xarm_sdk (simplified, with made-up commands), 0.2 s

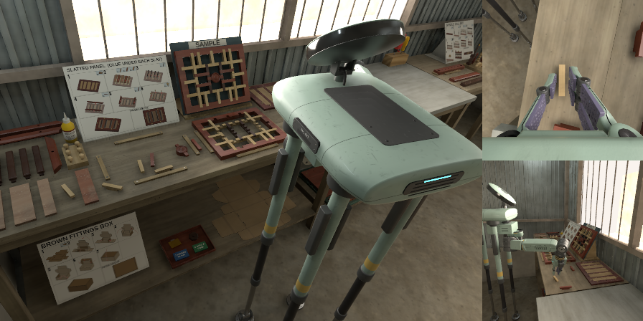R 583 -374 67, -16 39 -91, 93 37 0, 22. Base. Camera -547 612 861, 70 -34 -63, -35 -93 11
arm.set_servo_cartesian([583.5, -374.0, 66.6, -179.9, -25.1, 111.4])
arm.set_gripper_position(155)
base.move(0.0, 0.0, 0.0)

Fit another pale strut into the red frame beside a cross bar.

arm.set_servo_cartesian([584.0, -373.6, 65.0, -180.0, -24.8, 111.6])
base.move(-0.1, 0.0, 0.0)
